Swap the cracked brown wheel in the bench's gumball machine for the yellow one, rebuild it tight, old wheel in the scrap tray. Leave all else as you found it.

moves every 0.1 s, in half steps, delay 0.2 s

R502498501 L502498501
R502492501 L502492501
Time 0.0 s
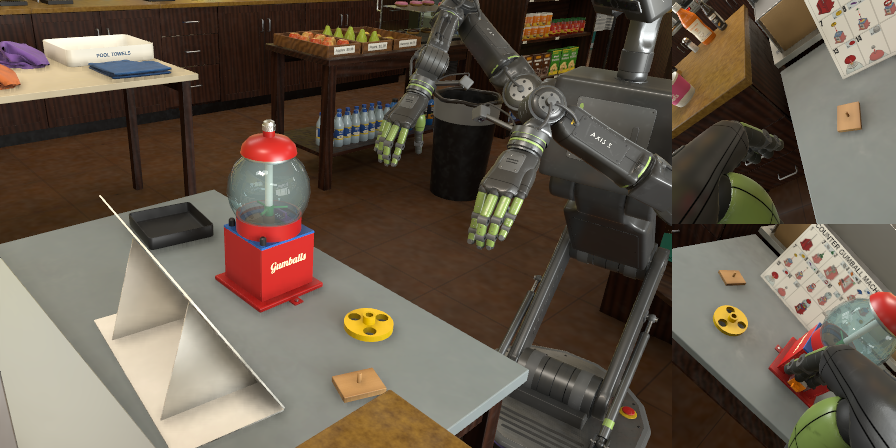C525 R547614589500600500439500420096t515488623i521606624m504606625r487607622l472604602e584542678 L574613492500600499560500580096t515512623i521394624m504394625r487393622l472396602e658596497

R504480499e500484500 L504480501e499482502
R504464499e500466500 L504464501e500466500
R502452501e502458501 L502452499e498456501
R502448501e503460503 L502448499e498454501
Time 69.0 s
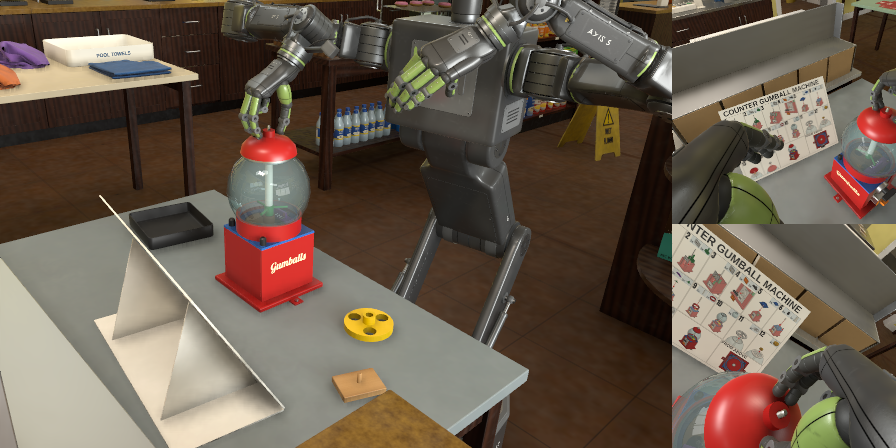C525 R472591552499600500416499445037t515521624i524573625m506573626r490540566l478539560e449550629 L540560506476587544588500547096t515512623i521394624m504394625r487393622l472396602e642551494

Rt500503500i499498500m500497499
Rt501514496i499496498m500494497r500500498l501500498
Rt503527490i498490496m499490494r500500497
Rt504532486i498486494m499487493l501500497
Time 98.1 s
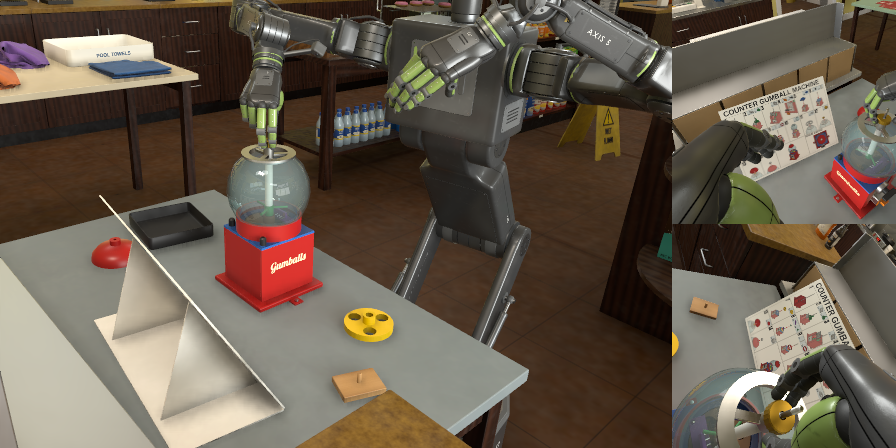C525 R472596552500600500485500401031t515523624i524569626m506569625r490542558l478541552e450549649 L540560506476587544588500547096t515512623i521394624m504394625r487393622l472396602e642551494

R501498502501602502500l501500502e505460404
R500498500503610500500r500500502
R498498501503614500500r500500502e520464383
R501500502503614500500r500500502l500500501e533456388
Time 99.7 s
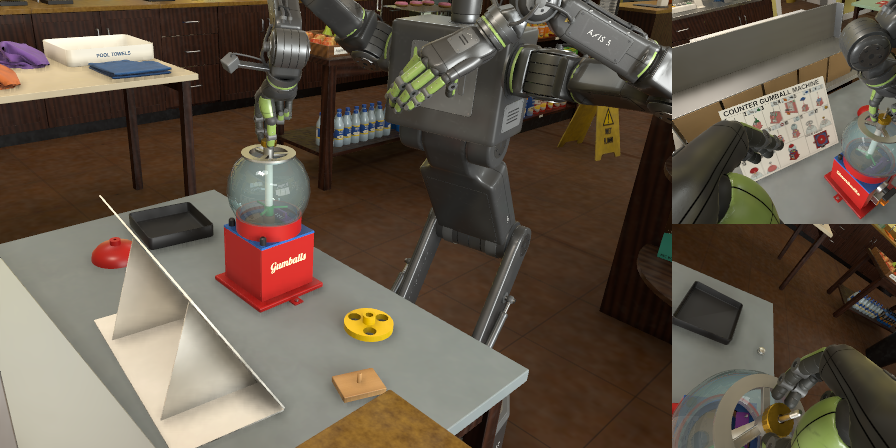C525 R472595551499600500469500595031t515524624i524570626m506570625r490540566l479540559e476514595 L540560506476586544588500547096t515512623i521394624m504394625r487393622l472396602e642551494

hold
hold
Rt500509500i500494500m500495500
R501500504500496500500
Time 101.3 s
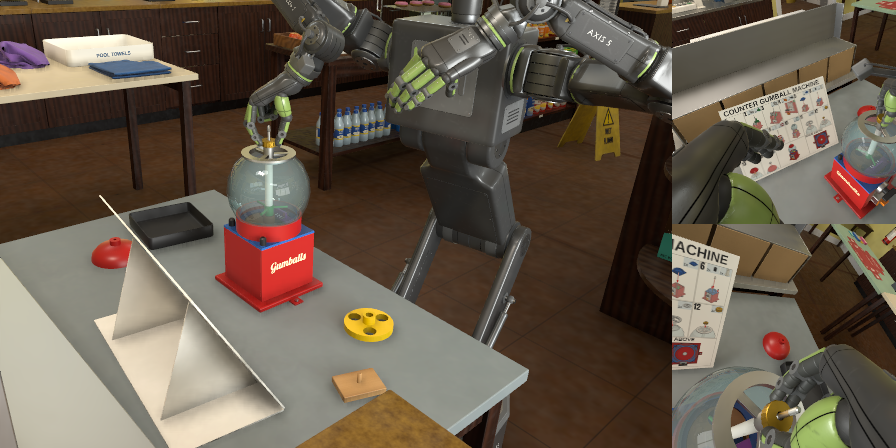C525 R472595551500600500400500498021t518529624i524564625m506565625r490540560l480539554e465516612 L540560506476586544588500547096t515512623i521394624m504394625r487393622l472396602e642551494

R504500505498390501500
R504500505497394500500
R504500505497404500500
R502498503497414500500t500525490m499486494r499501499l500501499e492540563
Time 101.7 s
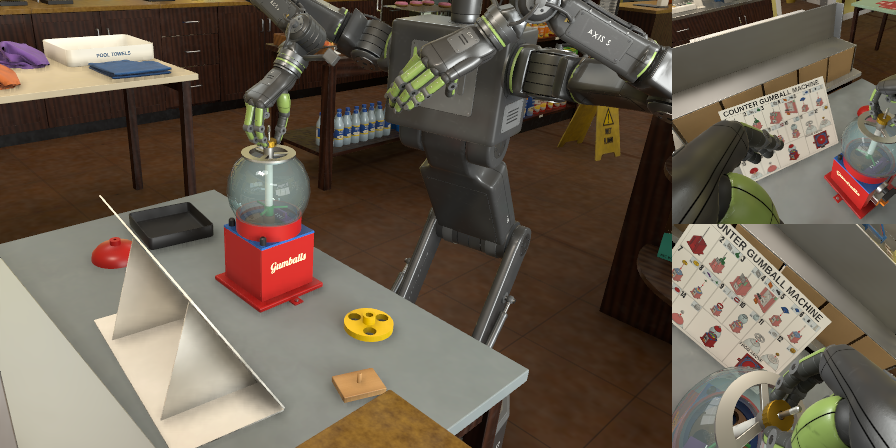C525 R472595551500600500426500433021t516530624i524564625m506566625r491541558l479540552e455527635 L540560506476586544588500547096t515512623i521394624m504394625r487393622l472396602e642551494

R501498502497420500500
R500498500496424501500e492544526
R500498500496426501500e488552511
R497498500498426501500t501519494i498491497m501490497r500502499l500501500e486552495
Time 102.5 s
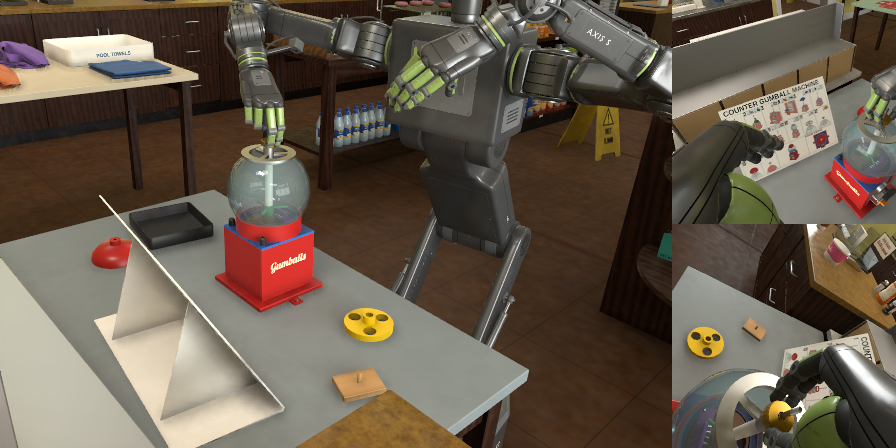C525 R472595552500600500540500408021t515529624i524564625m506566625r490543556l478542551e450548648 L540560506476587544588500547096t515512623i521394624m504394625r487393622l472396602e642551494

R500498500500416500500
R500498500498456501500
hold
hold
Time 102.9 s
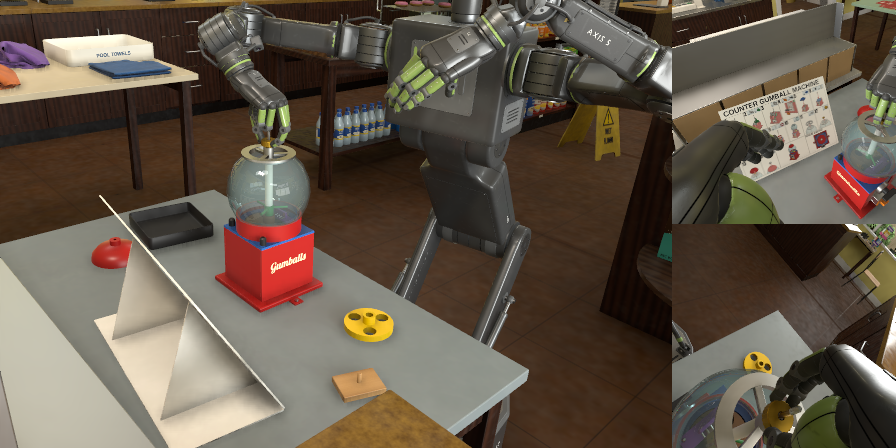C525 R472595552501600500590499457021t516529624i524564625m505565625r490543556l478542551e448554635 L540560506477587544588500547096t515512623i521394624m504394625r487393622l472396602e642551494

hold
R502500499501504502500t500514496i499493498m500493497
R502500499501510502500t500501500i500500501m500499500
R500498500501522502500t500498500i500502500m500502500
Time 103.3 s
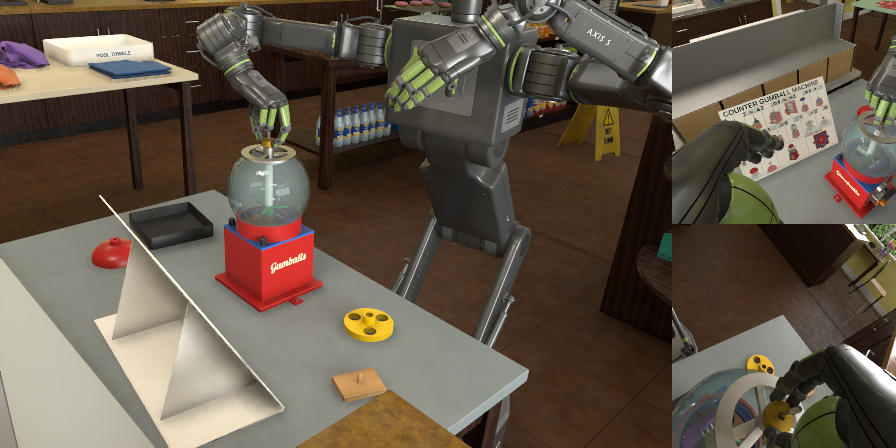C525 R472595552500600499591499459021t516529624i524564625m505565625r490543556l478542551e448554634 L540560506476587544588500547096t515512623i521394624m504394625r487393622l472396602e642551494

R500500500501536502500t500496500i500504500m500504500
R501500502501566502500
R501498502500592500500e508488567
R504496505499594498500i500502500r500499502l500499501
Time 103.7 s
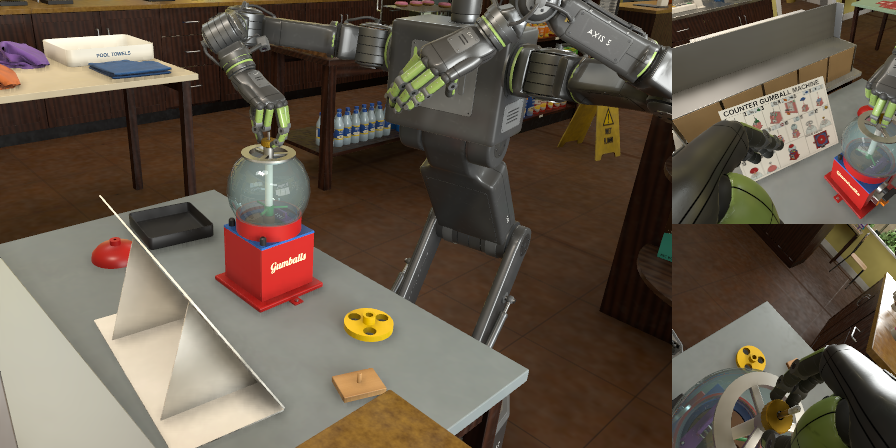C525 R472596551500600500580500440028t516525624i524567626m505568625r490543556l478542551e448554637 L540560506476586544588500547096t515512623i521394624m504394625r487393622l472396602e642551494

R505496504499586498500m501500500r500498504l501498503
R506498501499582498500t499500500r500499503l501498505e506484521
R506498501502582499500r500499506l500499503
R503498500502582499500i499500500r500499505l500499502
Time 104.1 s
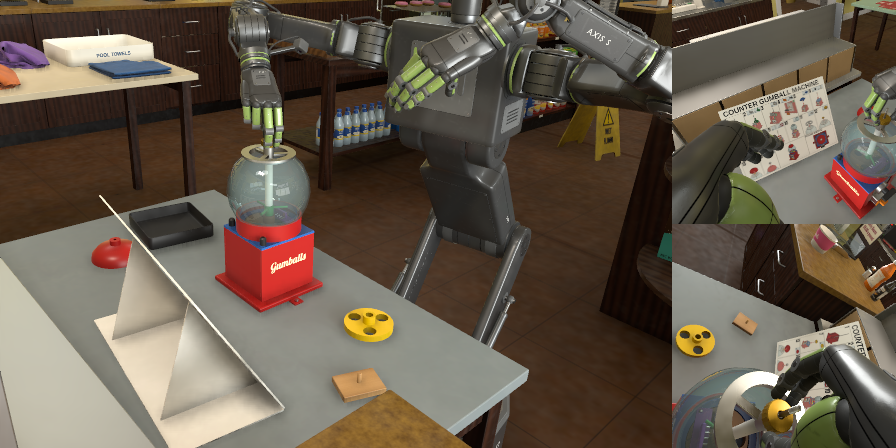C525 R472595552499600500531500405030t516524624i524569626m505569625r490542558l478541552e450552649 L540560507476587544588500547096t515512623i521394624m504394625r487393622l472396602e642552494

R503500500502584499500r500500503l500500502e498474471
R501498502502588499500r500500502
R501498502502592499500r500500502e500462430
R501498502501600502500l500500502
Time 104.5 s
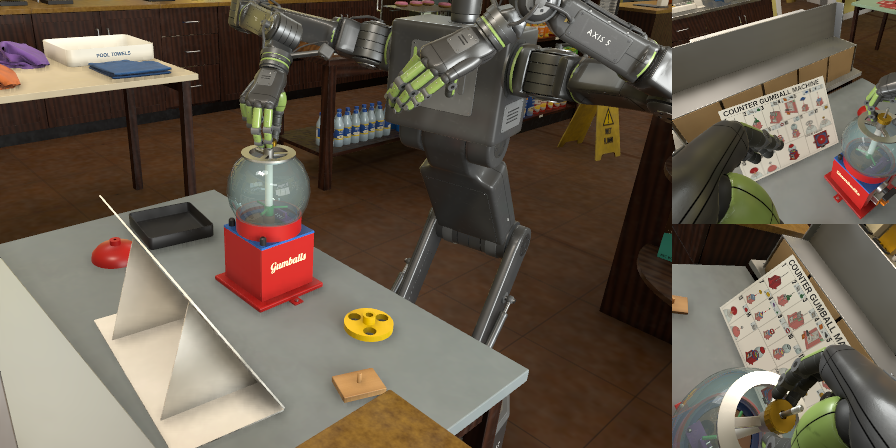C525 R472596552500600500462500408031t515524624i523570626m506570625r490541563l478539556e450547647 L540560506477587544588500547096t515512623i521394624m504394625r487393622l472396602e642551494

R498498501503608500500
R500500500503612500500e520466383
R500500500503614500500l501500501e533456388
R501498502503614500500e548436401
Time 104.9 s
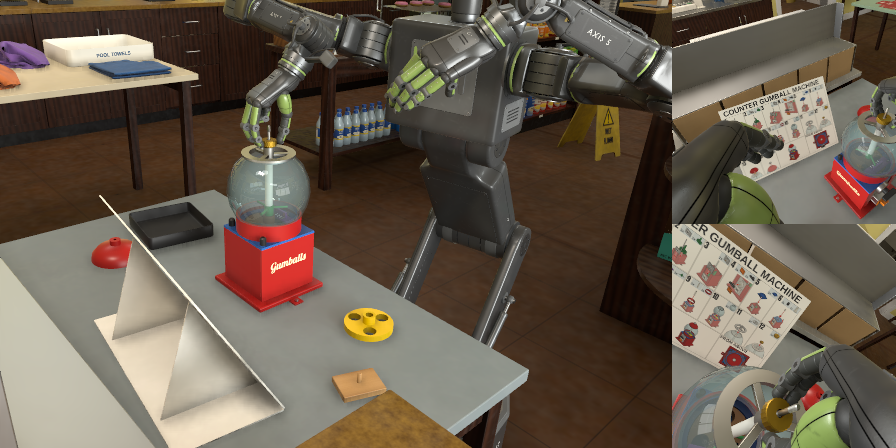C525 R472595552500600499413500451031t515524624i523570626m506569625r490541565l478539558e451540629 L540560506476587544588500547096t515512623i521394624m504394625r487393622l472396602e642551494

R500496503503614500500e558428414
R500494503500614500500r500500501e556444428
R500496503500610500500e548462441
R498498501500588500500
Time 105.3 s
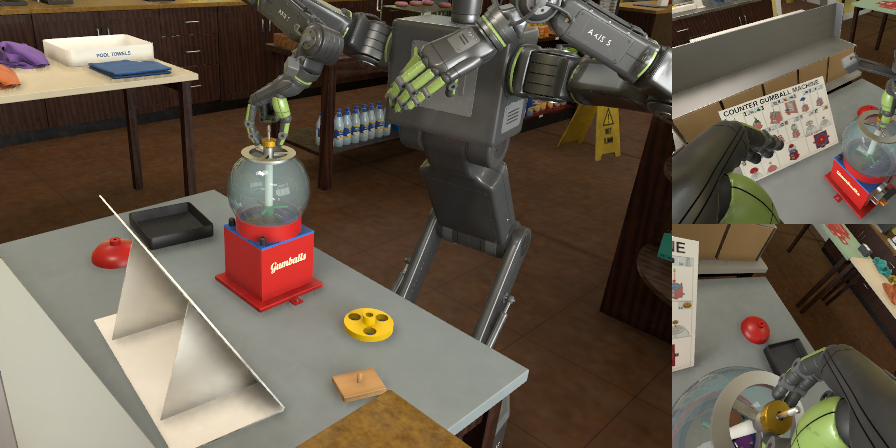C525 R472595552500600500409500542031t515524624i523570626m506569625r490541565l479539559e460527608 L540560506476586544588500547096t515512623i521394624m504394625r487393622l472396602e642551494

R498498501500566500500e515500474
R499500506502556499500e535472474
R498496504500552500500e563442470
R498494501498534501500e550456480
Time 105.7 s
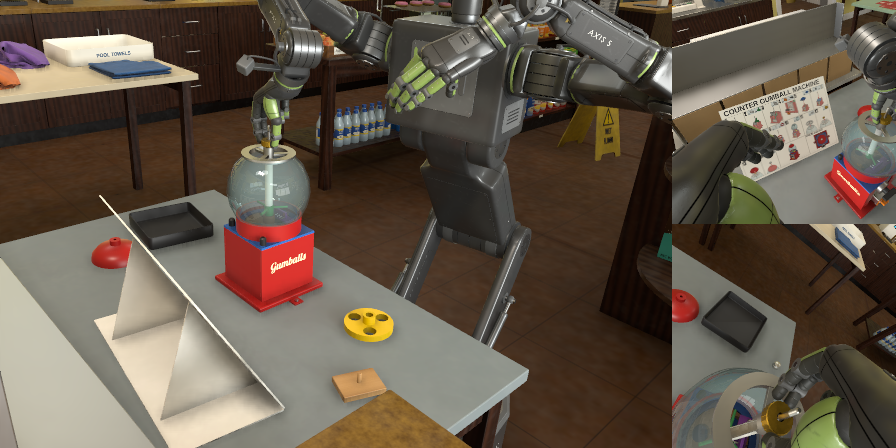C525 R472596551500600500446500584031t515524624i523570626m506569625r490541566l479539559e467523599 L540560506476586544588500547096t515512623i521394624m504394625r487393622l472396602e642551494

hold
R500498503499500498500
hold
hold
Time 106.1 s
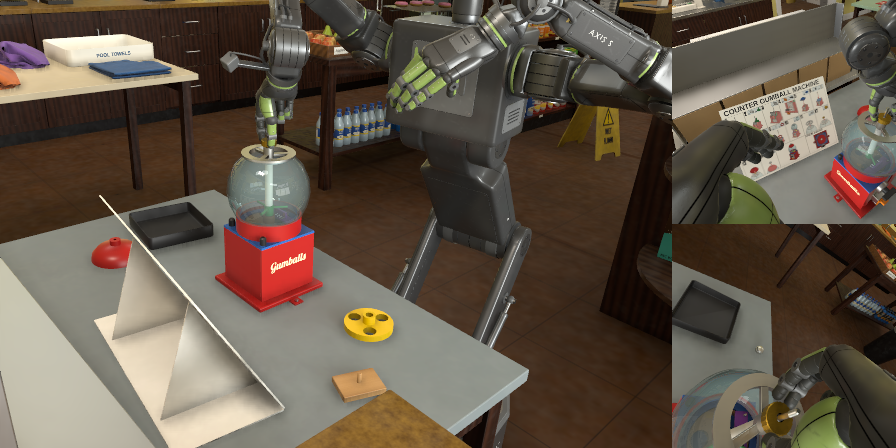C525 R473595551499600500469500595031t515524624i523570626m506569625r490541566l479539559e476514595 L541560506476586544588500547096t515512623i521394624m504394625r487393622l472396602e642551494

hold
R502500503500498500500t500505500i500494500m500495500
R502500503500496500500
R500498503500492500500t500501500i500494500m500495500
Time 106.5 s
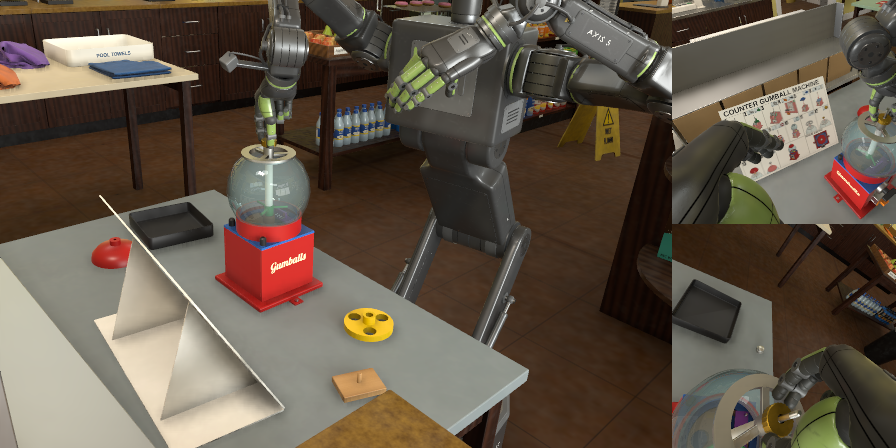C525 R472595551500600500469500595031t515524624i523570626m506569625r490541566l479539559e476514595 L540560506476586544588500547096t515512623i521394624m504394625r487393622l472396602e642551494

R500498503500486500500t500501500i500499500m500499500
R500498503500476500500t501511497i500495498m500495498r500500499l500500499
R500498503500462500500t502523493i499490496m500491496r500500497l500500497
R501500504500432500500t502529489i498486495m499487494
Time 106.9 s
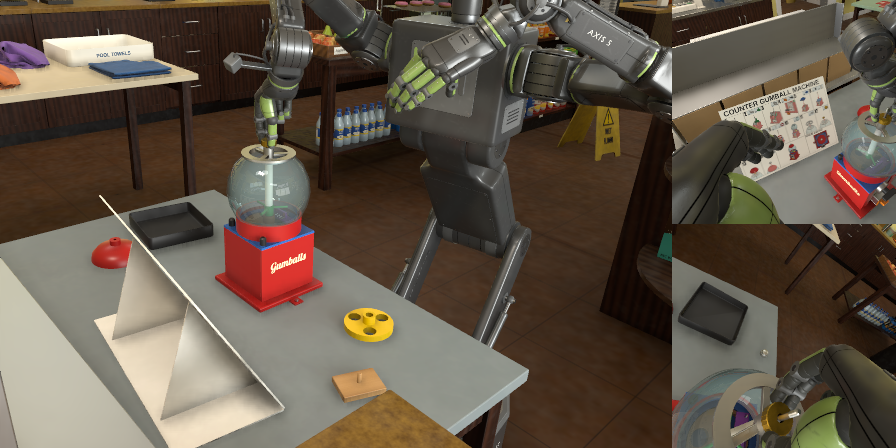C525 R472595551500600500461500592025t515525625i524565626m506565626r490541566l479539559e476514595 L540560506476586544588500547096t515512623i521394624m504394625r487393622l472396602e642551494

R502498506500404500500t501528490r500500497e478494541
R502498506500392500500r500500497l501501498e453514558
R503500508499388498500m500488495l501501498e436534571
R503500508499388498500r500500497l501501498e440532580
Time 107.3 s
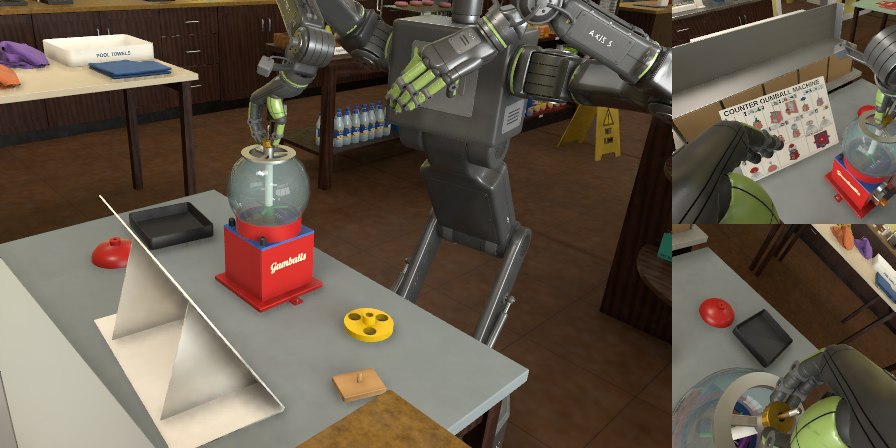C525 R472595551500600500424500565021t517528624i524563625m505564625r490541563l479539556e474512600 L540560506476586544588500547096t515512623i521394624m504394625r487393622l472396602e642551494

R503500508499388498500t499526491r500500497l500500498e443540590
R505500506498388501500e443550605
R505500506498388501500t498526491r500501497l500500498e454556612
R505500506497392500500e467556610
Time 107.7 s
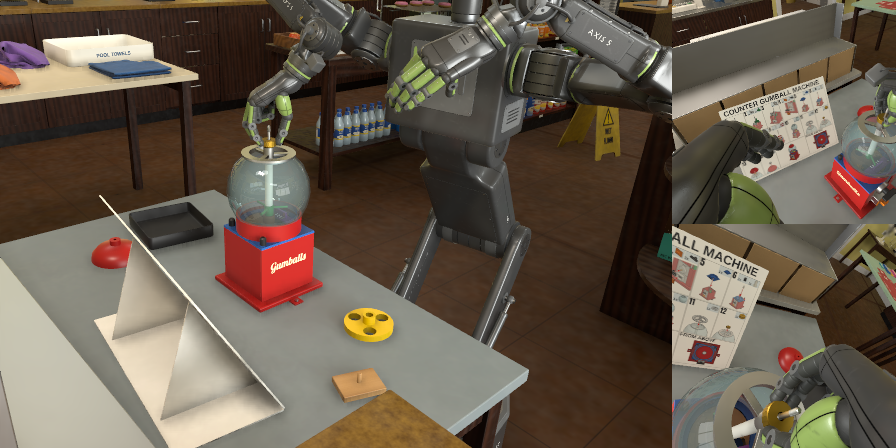C525 R472595551500600500403500477021t518529624i524564625m505565625r490541559l479540554e461519618 L540560506476586544588500547096t515512623i521394624m504394625r487393622l472396602e642551494

R504500505499396498500e475556601
R502500506497406500500t498524491i498486495m500485494r499501499l500501499
R501498504497416500500
R501498502497422500500
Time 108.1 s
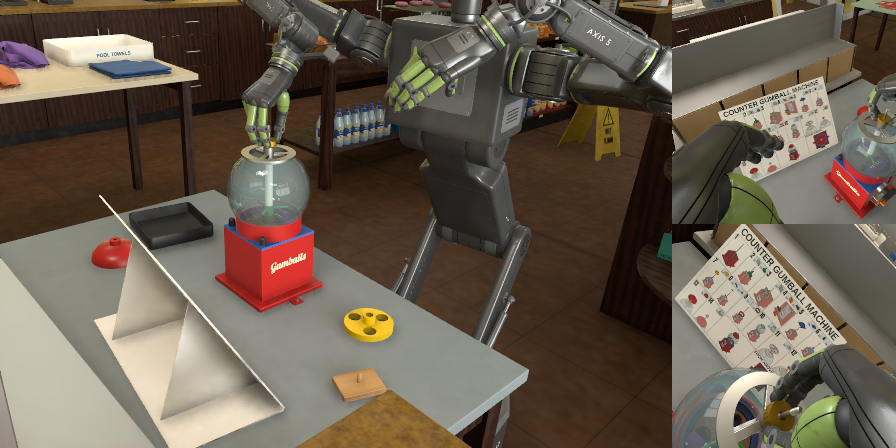C525 R472595551500600500448500415021t516530624i524564625m505566625r490541557l479541552e454530640 L540560506476587544588500547096t515512623i521394624m504394625r487393622l472396602e642551494

R500498503497424500500
R498498501497426500500e490546513
R497498500498424501500e485556494
R496498501498420501500t502525491i498488497r500501499e484558479
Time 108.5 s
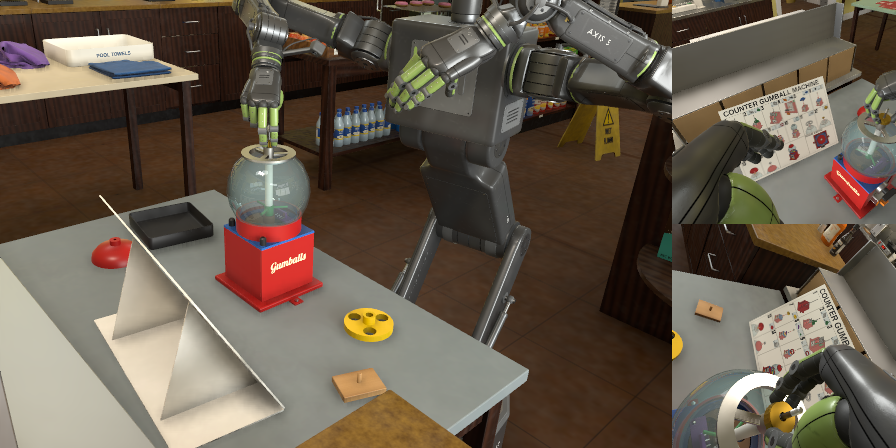C525 R473595552499600500504500400020t514529624i524563625m506566625r490542557l478541551e452539650 L540560506476587544588500547096t515512623i521394624m504394625r487393622l472396602e642551494

R496498501500416500500e484556462
R496498498501408502500
R496500498500398500500
R499500498499416498500
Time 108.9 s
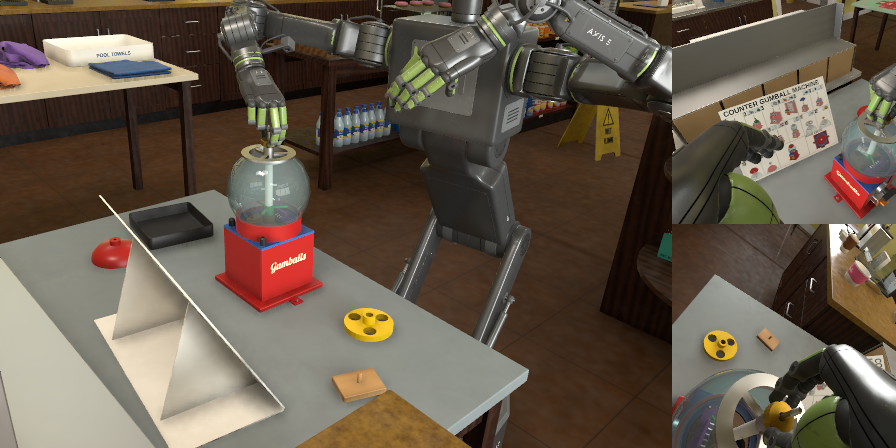C525 R473595552499600500562500421021t515529624i525563625m506565625r490543556l478542551e449551646 L540560506476587544588500547096t515512623i521394624m504394625r487393622l472396602e642551494

R499500498500458500500
hold
hold
R500500500500500500500t498526490i497487495m500487494
